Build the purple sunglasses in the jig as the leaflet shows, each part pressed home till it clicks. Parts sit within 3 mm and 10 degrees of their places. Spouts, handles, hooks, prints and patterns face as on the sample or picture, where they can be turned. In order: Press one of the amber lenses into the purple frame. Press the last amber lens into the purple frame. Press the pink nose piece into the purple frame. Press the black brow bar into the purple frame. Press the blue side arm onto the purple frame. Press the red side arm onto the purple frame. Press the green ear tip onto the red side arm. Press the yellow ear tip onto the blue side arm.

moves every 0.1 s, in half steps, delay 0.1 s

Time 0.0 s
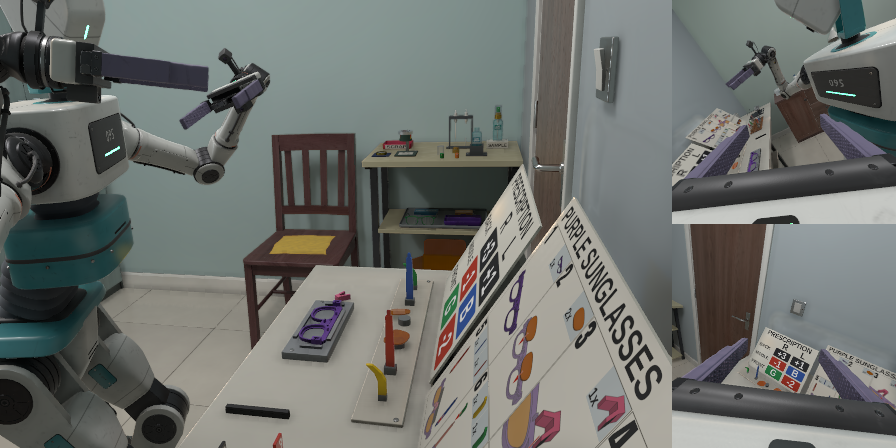C517 R456508443596518519521491403128e385564399 L432529552474521406410530531128e407573639

hold
B503500496
B512500485
B524499470
R505502497 B535499455
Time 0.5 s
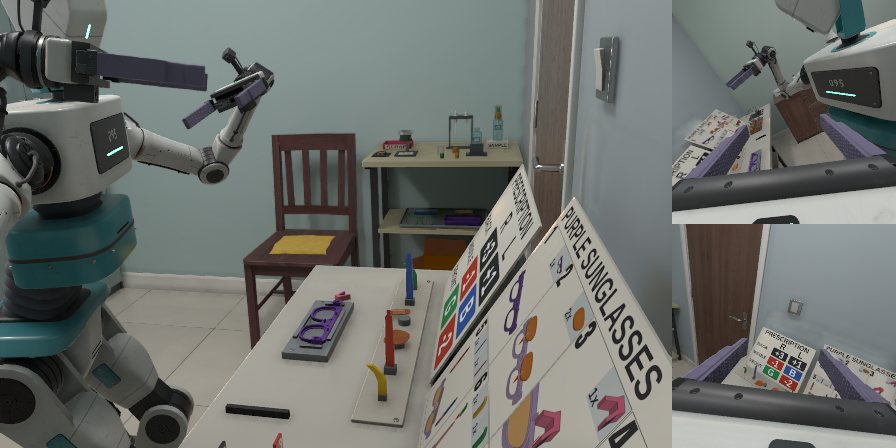C517 R456508440597518516518491402128e384564399 L435529550471521406411531534128e411573638

R503502497 L505502497 B543498443
B550497435
B554496430
R501502498 B556496428
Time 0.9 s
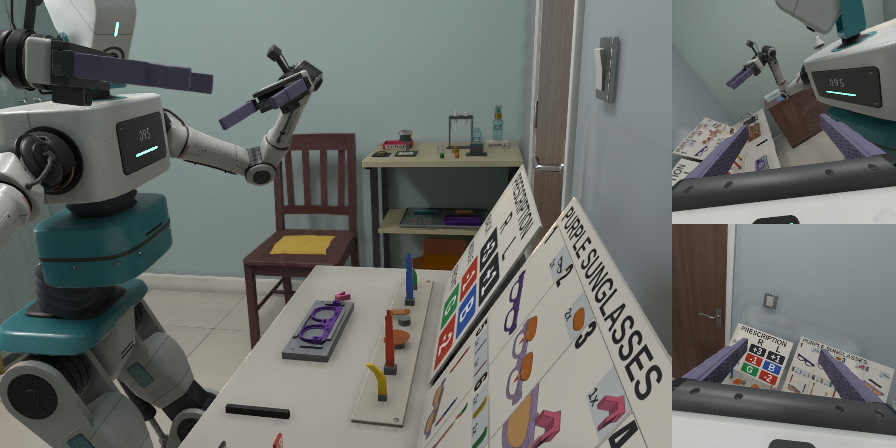C517 R459508422598518499501491400128e381564395 L458529534455521413418531549128e446573626

B554497430
B550497435
R500500500 B543497443
B535498454
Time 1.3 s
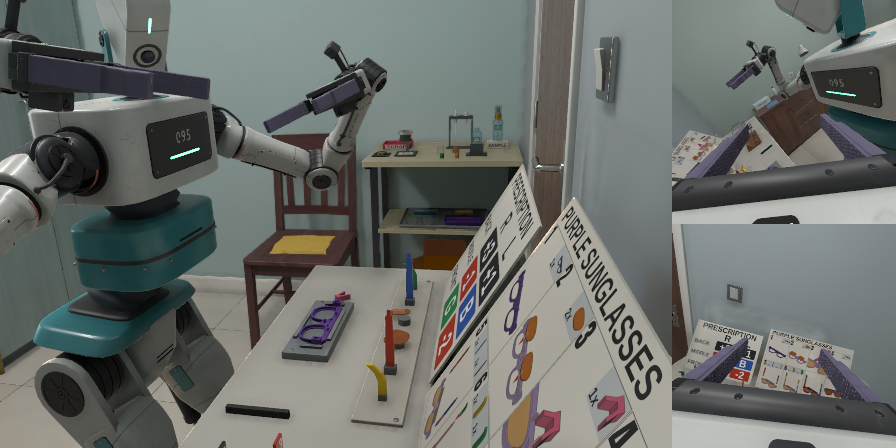C517 R458508401596518479480491402128e375565391 L479529510438521424430530565128e487573603

B524499468
R499498504 B513500483
R501498504 L497498503
hold
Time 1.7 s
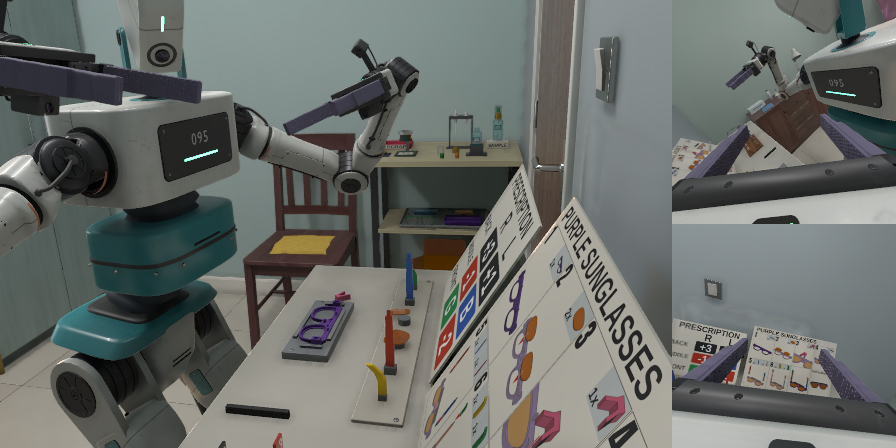C517 R456508393594518471472491404128e372565389 L487529500432521430436530571128e506573588

hold
hold
hold
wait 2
L503502503501500496460
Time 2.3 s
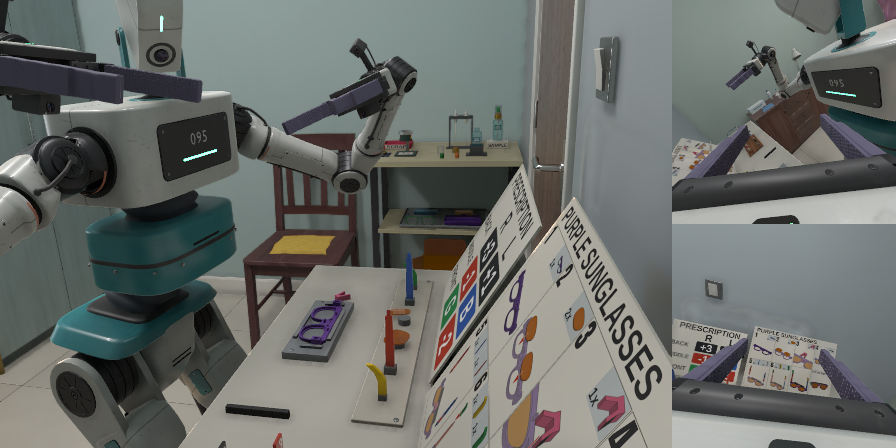C517 R456508393594518471472491404128e372564389 L486529500432521429436530570128e505573588

L507506506501502490460
L510508509503502482460
L511510511504502478500
L515510514507502475460
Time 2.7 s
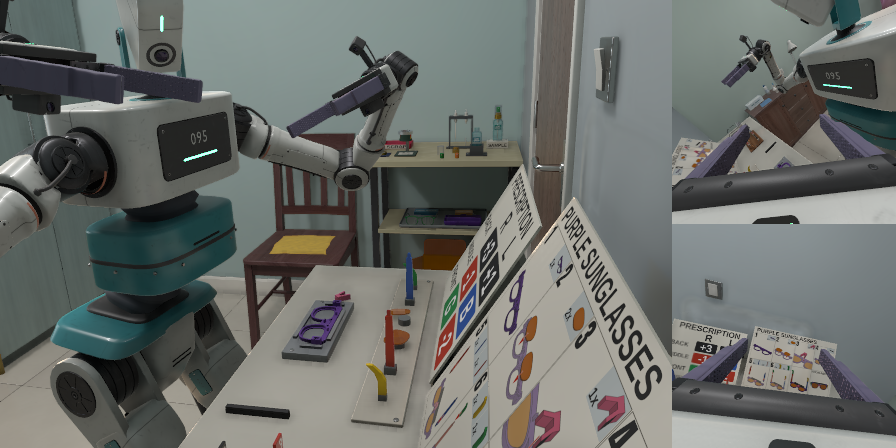C517 R456508393594518471472491404128e372564389 L488530502434528430440535572115e507571588

L517512515509502474460
L517514515511500474460
L517514515511500476464
L517514515513500475500
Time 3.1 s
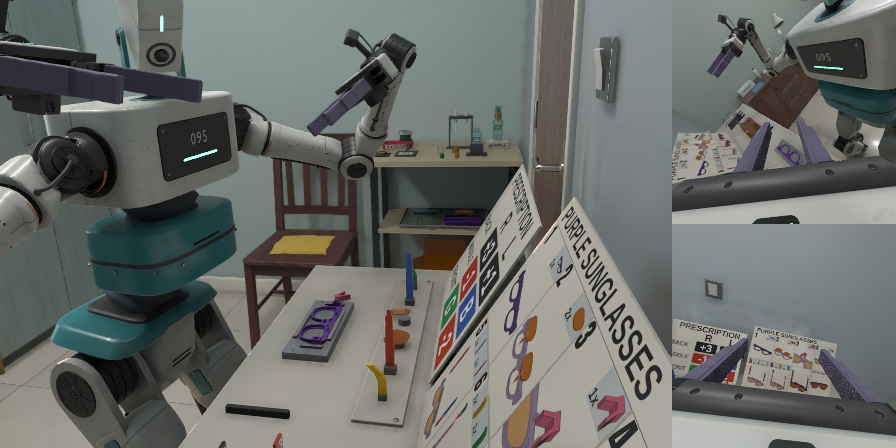C517 R456508393594518471472491404128e372564389 L491533505440545434448541575035e509564589

L519514515515500475500e509458511
L519514515515498475500e506450522
L518512517517498476500e503448526
L518512517518498478500e502448521
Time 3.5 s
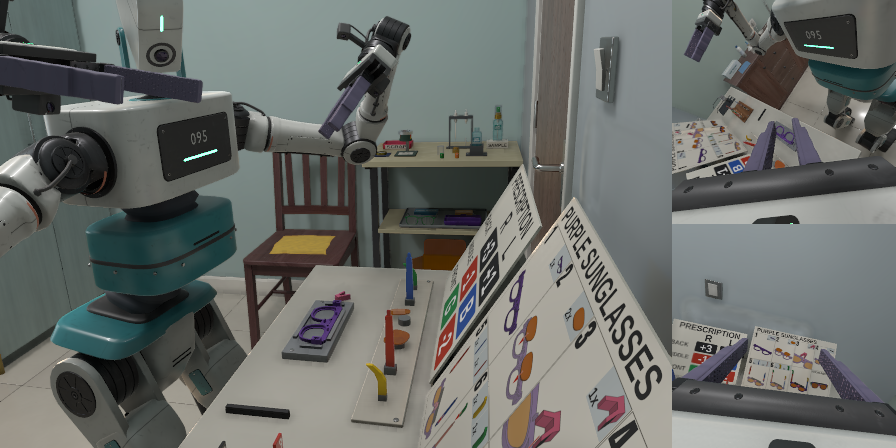C517 R456508393594518471472491404128e372564389 L495536508450562439455542579029e511555591

L519512515518496478500e500448521
L518514517520496479500e500446516
L518512519522494479500e501446513
L520512518522494479500e497446510
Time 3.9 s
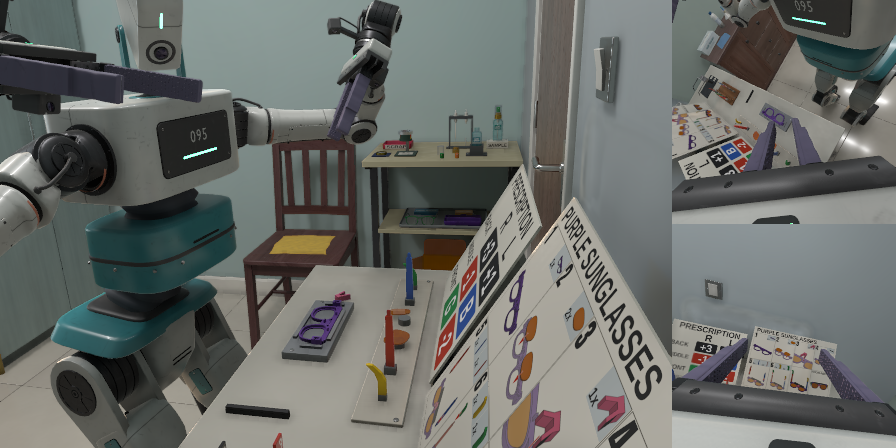C517 R456508393594518471472491404128e372564389 L499539512463578449460536584029e511544595

L520510518524494480500e496448505
L519508520526492482500e499452498
L519510520526490482500e496452499
L519510520526490482500e495450496
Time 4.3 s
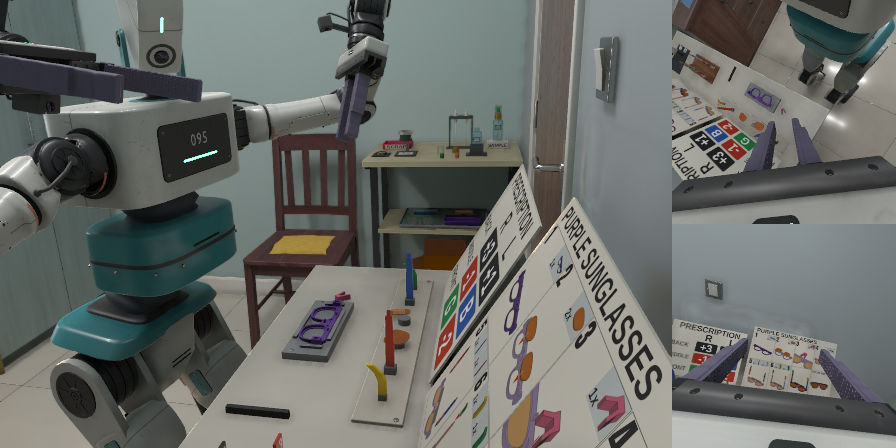C517 R456508393594518471472491404128e372564388 L503541516478590463459526588029e511533596

L519512522527490485500e493452494
L518510519529490485500e495454488
L518508519529488485500e494454486
L516508519527488487500e494458486
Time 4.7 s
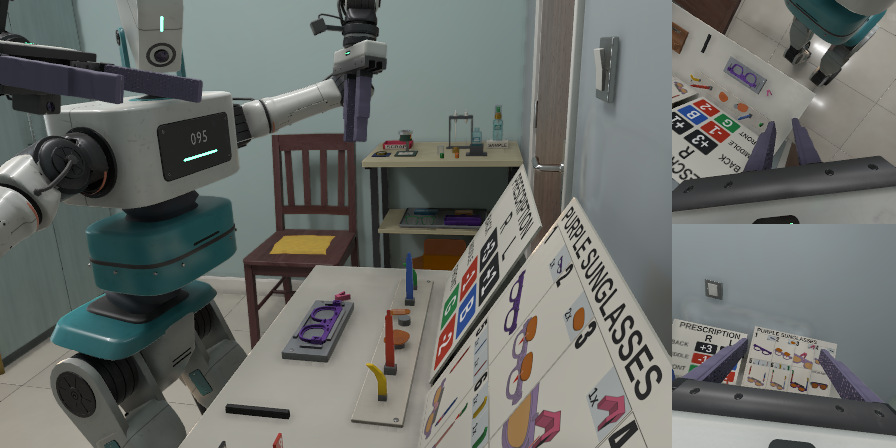C517 R456508393594518471472491404128e372564389 L507544521491598482455512588029e510522595

L514510518525488490500e493462488
L511510513519490493500e492468490
L506508508512494493500e493478494
Re513504497 L503504505507498496500
